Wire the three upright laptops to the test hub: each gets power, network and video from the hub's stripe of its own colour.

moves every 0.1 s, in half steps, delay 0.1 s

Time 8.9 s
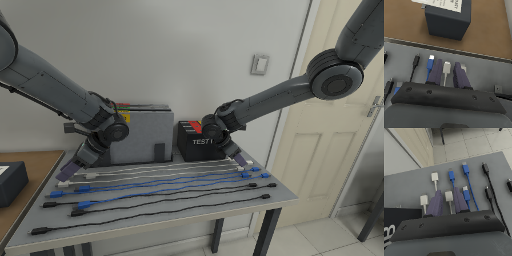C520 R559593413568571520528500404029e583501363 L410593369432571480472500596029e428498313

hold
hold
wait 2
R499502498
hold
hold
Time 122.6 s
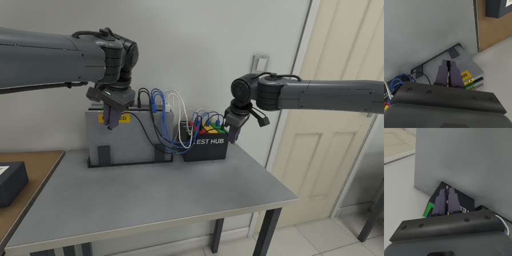C520 R543566411502592539438531428010e610507331 L446551383476592530408469524010e437507280

R466476546514520527500e464512485 L530466561527480486500
R469480544514522527500e463510484 L530470558527480486500
R470484543514522527500 L527476555527478488500
R470488543513520525500 L525480552525478487500
R472494539513520525500 L522484549527480486500e520506517
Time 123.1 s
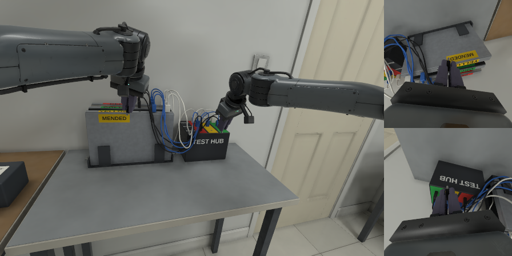C520 R535562422490586550420522445010e602509328 L453543398479586546403477500010e437507287

R477498535514522527500 L523490543527480486500e522508511
R481504531514522527500 L518496537527480486500
R480506527513520525500 L511500532528480487500
R487504519513520523500 L508504522524482488500
R495504512511518520500 L506504513520484489500
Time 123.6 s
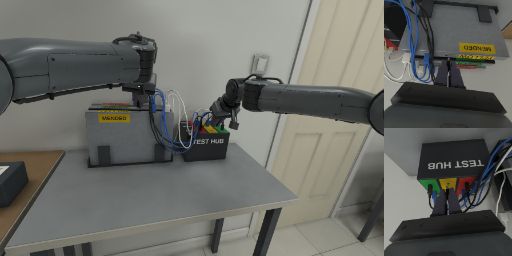C520 R529562431481575563407506464010e593511324 L457542409480575563403493477010e443509290

R498502507506510513500 L504502507512490493500
R498500504502504506500 L501500504506496498500
hold
hold
hold
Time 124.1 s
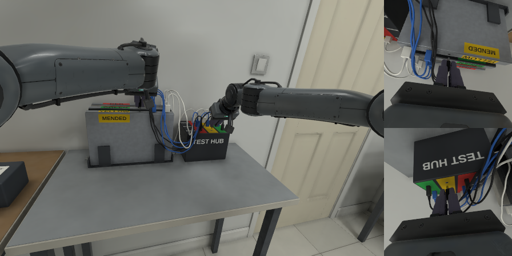C520 R528562432480571568404500471010e590512322 L458542410479571568404500471010e446510288

R500500500
hold
R500504500503500500500 L502504499502500499500
R500506500 L502506499
R500508497 L500508497
R499508498 L500508500
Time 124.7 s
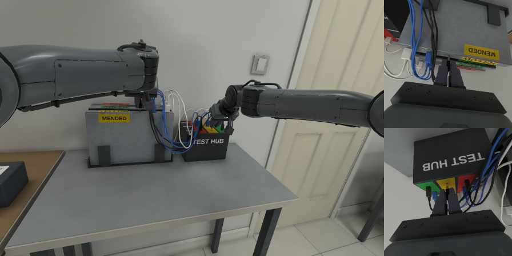C520 R528563432480570569404500471010e590511322 L458543410479570568404500471010e446510287

R500510500 L500508500
R500510500 L500510500
R502512499 L500514500
R500516497 L502518499
R502522496 L502524496
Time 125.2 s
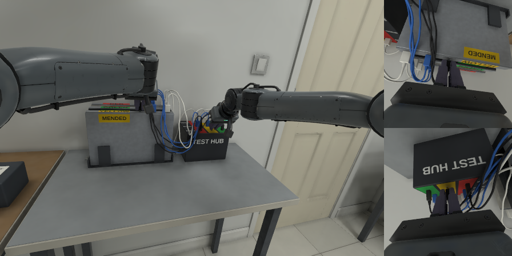C520 R528566432480569569404500471010e590511322 L458545410479569569404500470010e447510287

R502528493 L502530490
R502528490 L502528490
R504528489 L504530489
R504530489
R504528489493498498500
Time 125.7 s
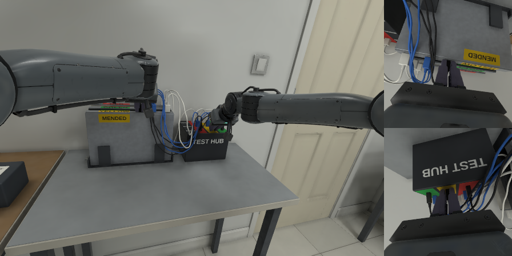C520 R528567432479567571404500471010e590511321 L458547410479568571405501470010e447510285

R502518493 L504520492
R502510496 L502510496
R500502497 L502504499
R500498500 L500500500
L500498500
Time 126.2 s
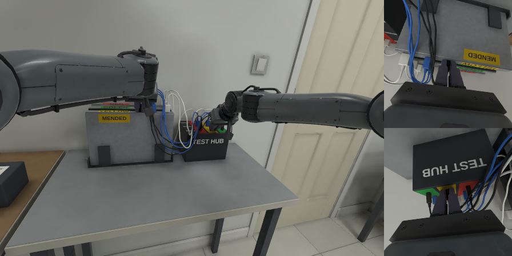C520 R528567432479569569404500471010e590512321 L458547410479570569404500471010e447510286

hold
hold
R500498500500500500510 L502498499500500500510
hold
hold
L500500500
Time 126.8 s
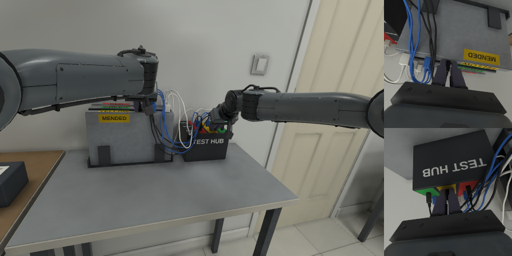C520 R528567433479570568404500471017e590512322 L458546410479570568404500471020e447510287

hold
hold
R502498496 L500498497
R502492490 L504492492
R506484482 L506484482
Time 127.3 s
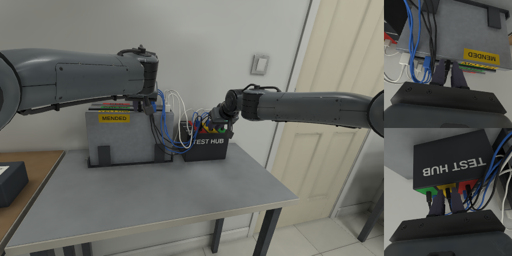C520 R528565432479570568404500471020e591511321 L458545409479570568404500471020e447510286

R508474472 L508474472
R511464463500500500531 L511464463500500500531
R514456454 L513456456
R516452448500500500540 L515452449500500500540
R517450442500500500540 L518450443500500500540
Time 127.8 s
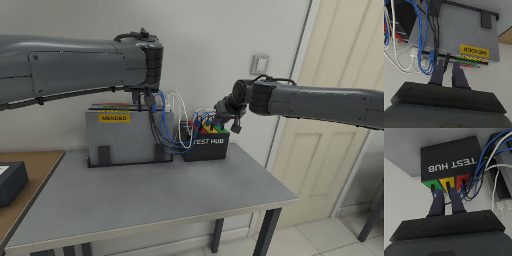C520 R531556422479570568404500470020e595510314 L461536400480570568404501471031e443509283

R517454442500500500540 L517452442500500500540
R518460446500500500540 L515458446500500500540e514504501
R514466457500502500540 L514468457500500500527e543512493
R511478470500502500535 L510478468e549510490
R504488483 L503488482498498501500e536506493
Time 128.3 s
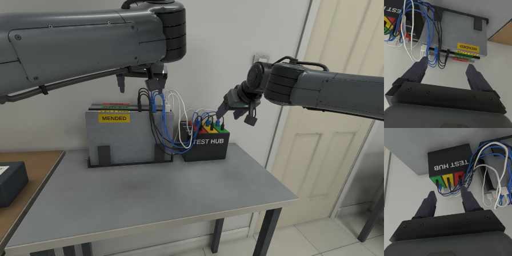C520 R536545408479570568404500471060e603507303 L466525386481570569404501472094e443509281

L501496494e517502499
Le506502501
hold
R500500500
hold
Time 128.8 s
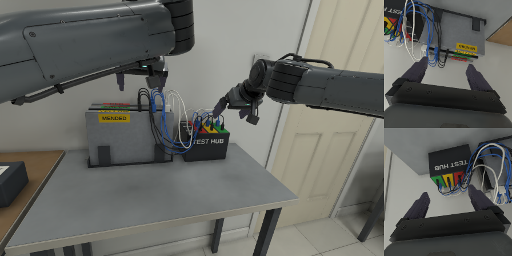C520 R536544407479570568404500471094e604506301 L466524384480570568404501471094e448510280

hold
hold
hold
hold
hold
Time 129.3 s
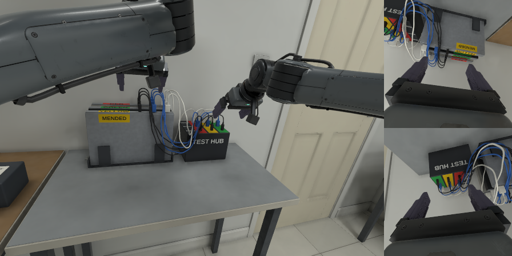C520 R536544407479570568404500471094e604506301 L466524384480570568404501471094e448510280

hold
hold
hold
hold
hold
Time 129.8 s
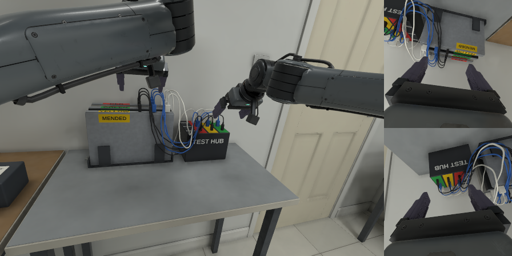C520 R536544407479570568404500471094e604506301 L466524384480570568404501471094e448510280

done
